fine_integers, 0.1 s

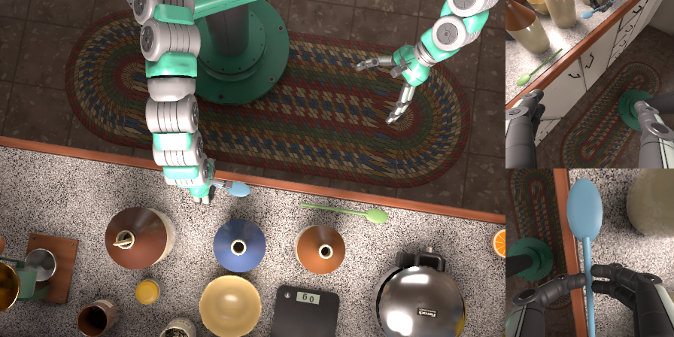R 667 -228 57, 11 11 -99, 87 -50 4, 4, tips 0 -12 129, 12 9 131, -12 9 130. L 589 231 194, 16 -57 -81, -98 -20 -6, 126, tips 0 75 145, 12 -74 147, -12 -74 147. Camera 791 -151 1384, -10 3 -99, 31 95 0
66725,-22798,5740,-26762,-15594,-2318,436,0,-1238,12913,1152,909,13065,-1151,906,13029,58901,23099,19442,20729,-17162,7298,12610,0,7516,14544,1151,-7409,14652,-1152,-7410,14653

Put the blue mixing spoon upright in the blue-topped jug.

67507,-22666,9556,-26560,-14710,-4583,0,0,-840,12700,1152,526,12869,-1151,549,12868,58903,23114,19441,20739,-17164,7299,12610,0,7516,14544,1151,-7410,14652,-1152,-7410,14652
